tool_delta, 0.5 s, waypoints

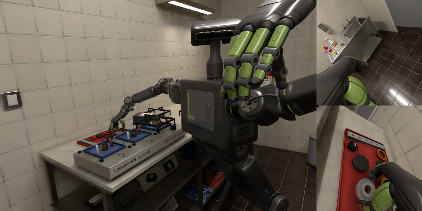R -302 462 1353, 1 100 1, -92 1 -39, 48, tips 15 13 124, 24 77 125, 6 76 125, -10 40 62, -21 40 56. L 146 48 312, 0 100 0, 89 0 46, 96, tips 15 12 123, 21 -106 124, 4 -106 125, -13 -107 122, -28 -104 102. Base. Camera 1350, -1 21 98, 100 6 0

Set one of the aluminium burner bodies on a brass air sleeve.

R508503474500500496485t501521497i499488498m499490498r500501495l500501497 L500500500 B500500500
